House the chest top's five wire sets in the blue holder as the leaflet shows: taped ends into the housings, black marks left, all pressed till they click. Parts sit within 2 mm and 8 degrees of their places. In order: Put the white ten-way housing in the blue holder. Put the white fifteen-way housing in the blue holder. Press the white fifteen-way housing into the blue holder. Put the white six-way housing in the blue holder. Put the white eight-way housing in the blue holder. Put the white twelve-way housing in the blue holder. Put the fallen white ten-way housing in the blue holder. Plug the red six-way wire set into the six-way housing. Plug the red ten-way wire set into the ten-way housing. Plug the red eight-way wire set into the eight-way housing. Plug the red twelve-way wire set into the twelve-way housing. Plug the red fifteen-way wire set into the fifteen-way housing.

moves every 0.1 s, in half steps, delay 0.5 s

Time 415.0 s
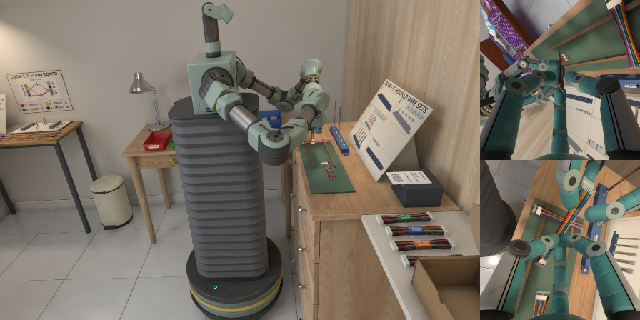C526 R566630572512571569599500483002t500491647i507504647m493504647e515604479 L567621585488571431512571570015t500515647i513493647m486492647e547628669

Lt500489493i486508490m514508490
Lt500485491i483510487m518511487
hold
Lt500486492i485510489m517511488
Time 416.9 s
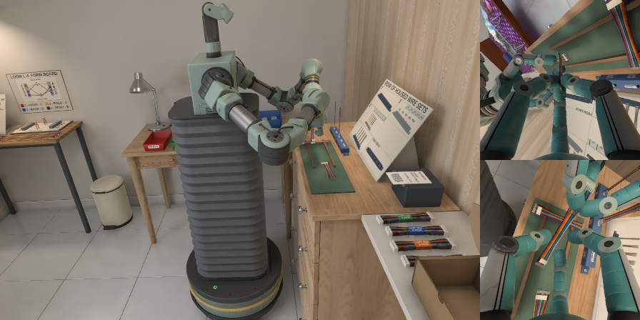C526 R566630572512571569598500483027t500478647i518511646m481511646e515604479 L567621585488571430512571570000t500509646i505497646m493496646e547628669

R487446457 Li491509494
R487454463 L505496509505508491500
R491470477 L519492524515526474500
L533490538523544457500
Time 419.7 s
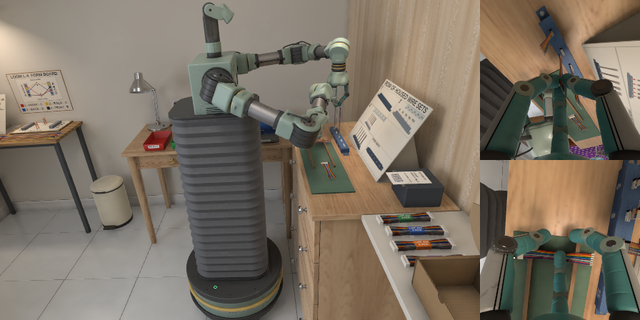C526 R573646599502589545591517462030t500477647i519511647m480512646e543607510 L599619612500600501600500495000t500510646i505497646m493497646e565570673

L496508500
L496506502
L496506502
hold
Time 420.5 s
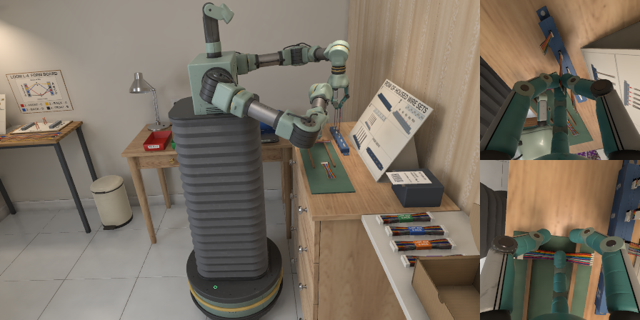C526 R573646599502589545591517462030t500477646i519511647m480512646e543607510 L600621612502600502600498504000t500510646i505497646m493497646e565572672

hold
hold
L496504502t499483490i491511493m512512490
L496508502t499479487i486514488m517515485
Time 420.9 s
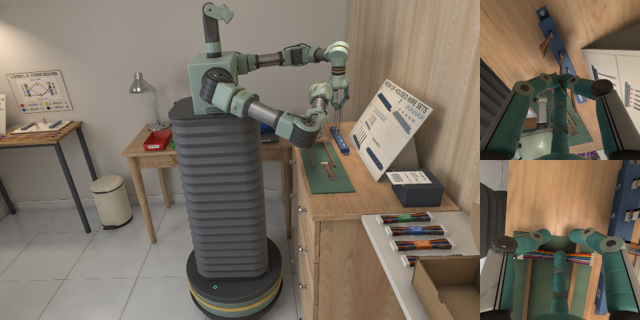C526 R573646599502589545591517462030t500477647i519511647m480512646e543607510 L600622612502600502600498504000t500510646i505497646m493497646e565572672

L496512502t499479487i485514488m518515485
L496516500t499478485i484515486m519516484
L498518500t499475483i481516484m522517481
L498522502t499473481i479518481m524518478
L498522502t499474482i478518480m525519477
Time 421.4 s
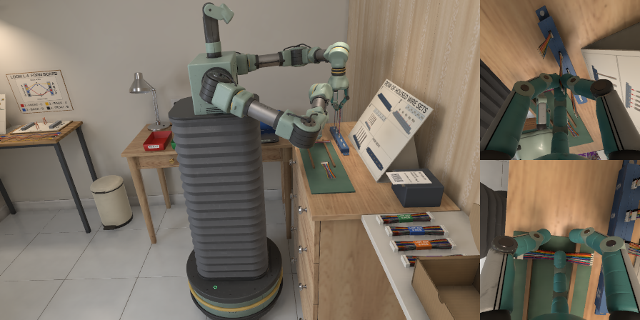C526 R573646599502589545591517462030t500477647i519511647m480512646e543607510 L600623612502600502600498504000t500509646i505497646m493497646e565573672

L499524504t499474482
Lt500476484i472516474m528516475
L499520504
L498512502
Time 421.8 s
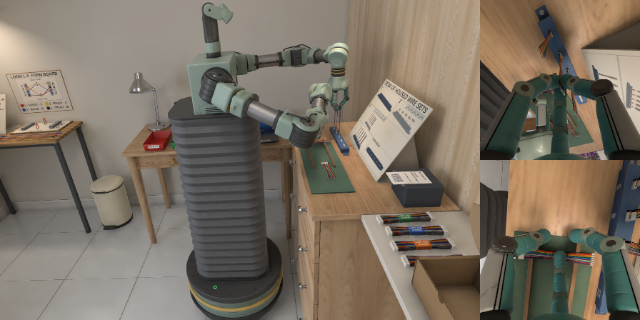C526 R573646599502589545591517462030t500477647i519511647m480512646e543607510 L600623612502600502600498504000t500509645i505497645m494497645e565573672

L498502502
L498492502
L498486502
L496484502
Lt500479487i475516478m526515479
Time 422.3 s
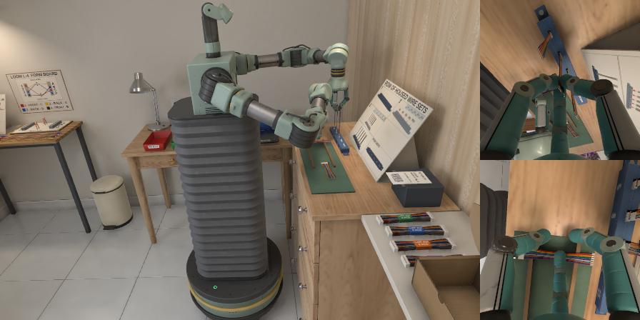C526 R573646599502589545591517462030t500477647i519511647m480512646e543607510 L600624612502600501600497504000t500508645i504497645m494496645e565574672

Lt500477485i474516476m527516477
Lt500476484i472517474m528517475
hold
hold
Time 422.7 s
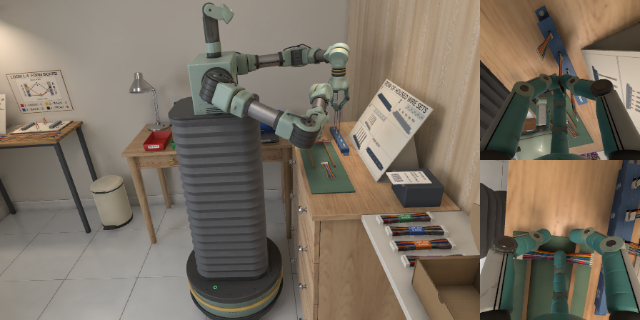C526 R573647599502589545591517462030t500477646i519511647m480512646e543607510 L600623612501600502600498504000t500508645i504497645m494496645e565573672

Lt500481489i478513482m522513483
Rt500502499i497498499m503498499 Lt500493497i492505495m508505495
Rt500502500i499499500m502499500 Lt500501500i501500500m499500500
Rt500502499i497498499m502499499 L496488500t500502500i502499500m498499500
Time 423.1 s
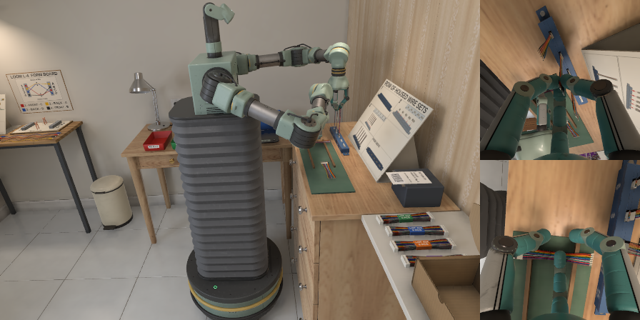C526 R573646599502589545591517462030t500477647i519511647m480512646e543607510 L600623612501600502600499504000t500509645i504497645m494496645e565573672

Rm501499500 Lt500503499i502499499m498499499
Rt500501500m502499500 Lt500503499i503498499m497498499
Rm502499500 Lt500510500i512493500m491495501
Lt500508500i511494501m491495501
Rt500499501i502501501m499501501
Lt500502501
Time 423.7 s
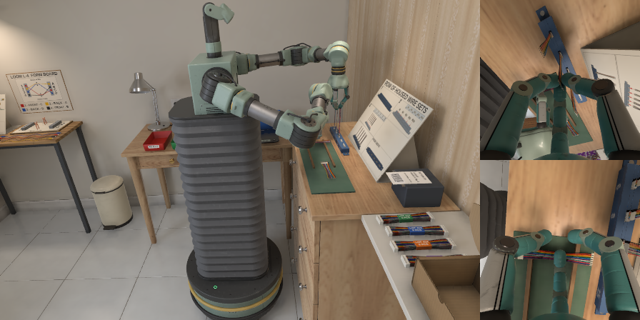C526 R573646599502589545591517462026t500479646i517510646m482510646e543607510 L600621612502600502600498504003t500512646i507496646m492495646e565572672

hold
hold
Rm499500500
L498494500m499500500
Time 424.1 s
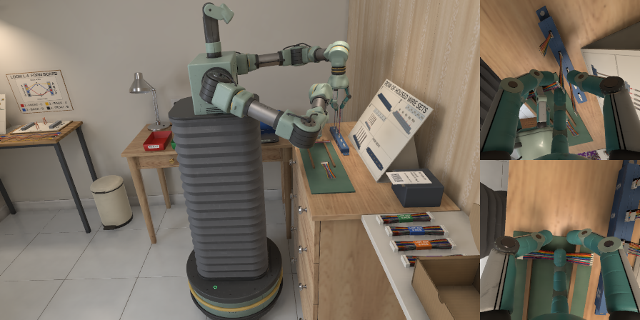C526 R573646599502589545591517462023t500480646i516510646m484509646e543607510 L600622612502600502600498504022t500520646i516490646m484491646e565572672

L498490500
L498470500
L494448503
L487434508494500499500
L474434517484502500500
L446450537466504502500e482530595
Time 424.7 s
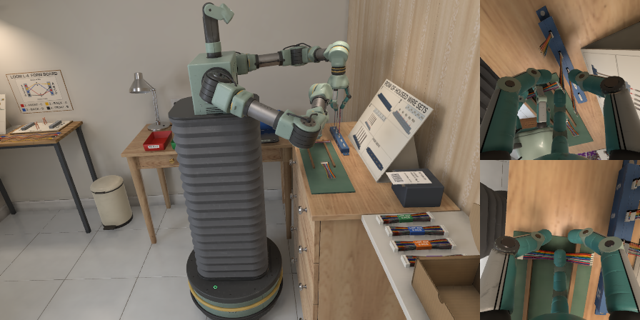C526 R573646599502589545591517462026t500479647i518510646m482510647e543607510 L600622612502600502600498504026t500521647i518489646m482490646e565572672

R498496502498504502500e500502502 L418466557448506504500e467576637
R496494499489524511500e510492513 L395480576432508506500
R495490495480548521500 L382484587424508505500
R491490491471568528500 L376486590422508504500
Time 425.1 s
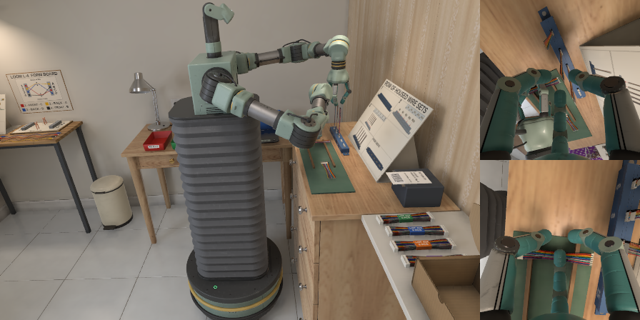C526 R573646599502589545591517462027t500479647i518510646m482510647e543607510 L599614612502600501600498504026t500521647i518489646m482490646e565568672

R490490487468578530500 L378488588424508502500
R490488485467582528500 L392488574434508502500
R492488481467584524500 L412490557446506501500
R492488481468586520500 L444492533466504500500
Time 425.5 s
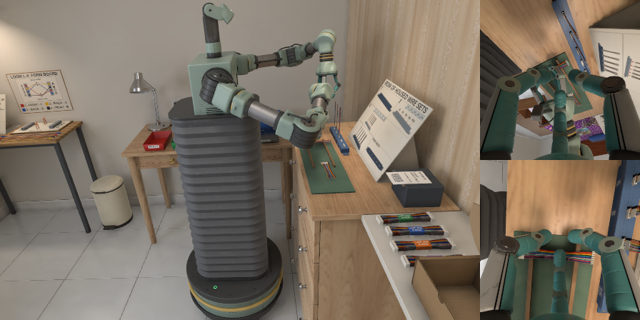C526 R573646599502590543588519457027t500479647i518510646m482510647e543607510 L588609619500596474600501501026t500521647i518489646m482490646e560575690

R492488481468586516500 L469496514482502500500
R492490481467588512500
R492490483469582508500
R492492487476562505500 L498498498
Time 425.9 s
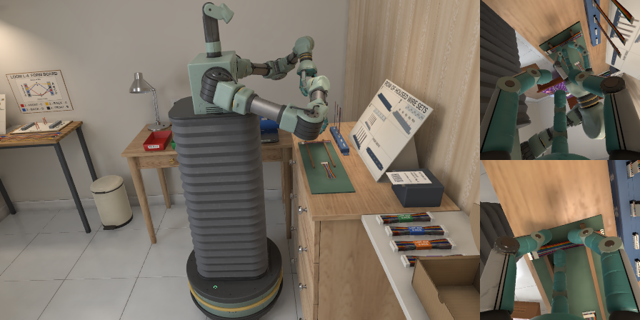C526 R572645597502596526560520422027t500479647i518510647m482510647e547602515 L569607632497579438600500496026t500521647i518489646m482490646e543597716

hold
hold
hold
hold
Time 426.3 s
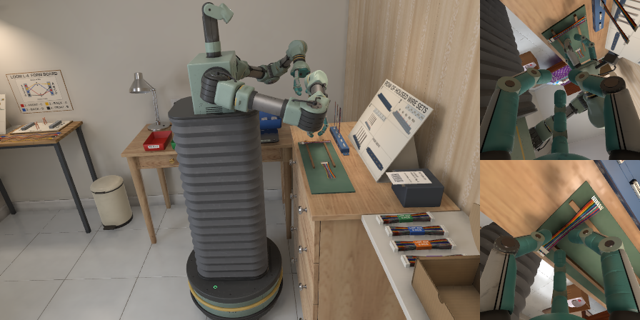C526 R571644593501600508516508402027t500479647i518510647m482510647e551597521 L564606635497571430600500495026t500521647i518489646m482490646e533603724

hold
hold
hold
R498498496 L497498494
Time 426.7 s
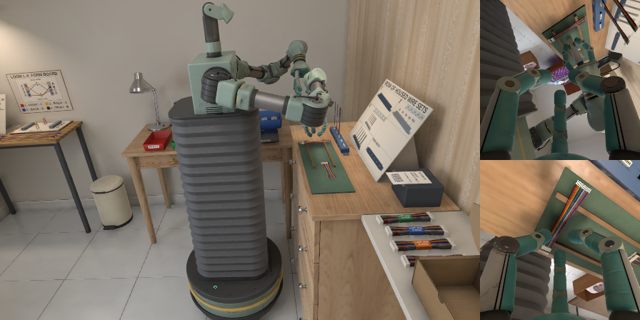C526 R570643592500600500495500400027t500479647i518510647m482510647e553595525 L564606635497571430600500495026t500521647i518489646m482490646e533603724

hold
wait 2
L498498496
hold
hold
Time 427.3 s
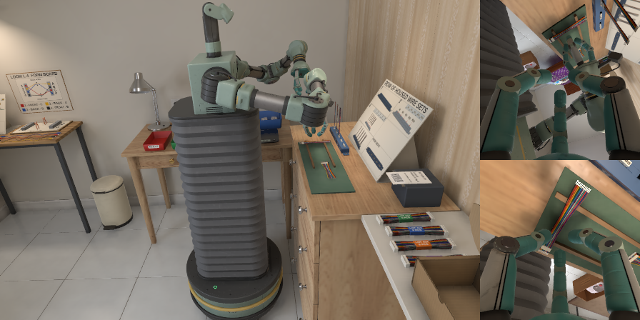C526 R570643592500600500495500400027t500479647i518510647m482510647e553595525 L564606635497571430600500495026t500521647i518489646m482490646e533603724

R498512498
R500524498
R500532496
R500530496
R498526496
R496522499
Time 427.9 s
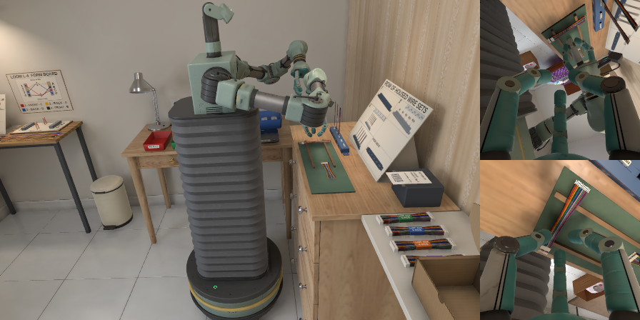C526 R570643592500600500495500400027t500479647i518510647m482510647e553595524 L564606634497571430600500495026t500521647i518489646m482490646e533603723

R498520498e500502502
R498516498
R498510498
hold
